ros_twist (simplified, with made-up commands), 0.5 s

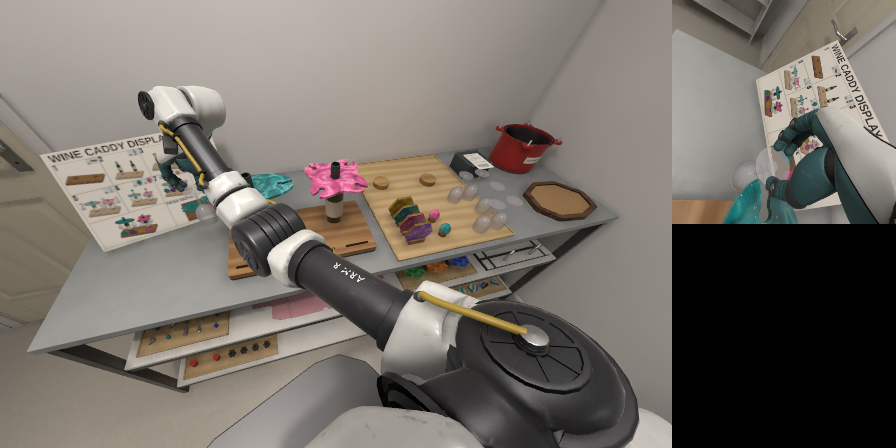R 689 -19 234, 1 0 -100, 65 76 0, 32, tips 15 22 124, 24 67 125, 6 70 125, -10 42 56, -22 41 51. Base. Head -35 45. Camera 86 -48 622, 54 -40 -74, -57 -82 3

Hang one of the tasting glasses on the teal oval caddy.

twist: {linear: {x: -0.001, y: -0.008, z: -0.003}, angular: {x: 0.00, y: 0.00, z: 0.01}}
gripper: {position: 0.017}
thumb: {thumb_x: 0.000, thumb_y: 0.000, thumb_z: 0.000}
index: {index_x: 0.000, index_y: 0.000, index_z: 0.000}
middle: {middle_x: 0.000, middle_y: 0.000, middle_z: 0.000}
ring: {ring_x: 0.000, ring_y: 0.000, ring_z: 0.000}
little: {little_x: 0.000, little_y: 0.000, little_z: 0.000}
cmd_vel: {linear: {x: 0.000, y: 0.000}, angular: {z: 0.000}}
head: {pan: 0.00, tilt: 0.00}
